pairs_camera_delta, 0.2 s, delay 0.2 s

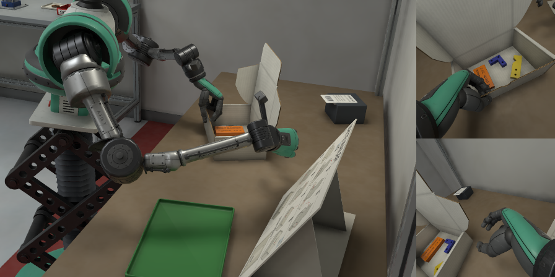R 185 8 1439, -21 16 96, 98 -4 22, 35, tips 15 21 124, 24 72 125, 7 72 125, -10 40 66, -22 39 60. L -1 -62 1695, -18 97 16, -97 -15 -20, 0, tips 15 -40 124, 23 -53 124, 6 -54 124, -10 -41 64, -22 -39 58. Base. Camera 748, 4 -90 -44

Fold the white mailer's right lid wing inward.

R: position x=+0 y=+0 z=+0 thumb thumb_x=+0 thumb_y=+0 thumb_z=+0 index index_x=+0 index_y=-1 index_z=+0 little little_x=+0 little_y=+0 little_z=+0 | L: position x=-2 y=+9 z=+5 rotation rx=-0.2 ry=-0.2 rz=+0.6 thumb thumb_x=+4 thumb_y=-31 thumb_z=-16 index index_x=-3 index_y=+12 index_z=-6 middle middle_x=-1 middle_y=+13 middle_z=-7 ring ring_x=+0 ring_y=-1 ring_z=-4 little little_x=+1 little_y=-1 little_z=-4
